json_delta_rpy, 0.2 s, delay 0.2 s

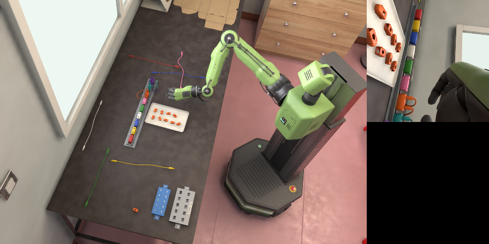R 499 -508 97, 24 -86 -46, 97 17 18, 10, tips 17 29 107, 18 65 108, 6 43 74, -10 40 66. Base. Camera 1143 494 1669, -33 -43 -84, -86 51 7

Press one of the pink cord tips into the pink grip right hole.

{"arm": {"grip": 0.11}, "base": {"forward": -46.2, "left": 0.2, "turn_left": -0.5}}
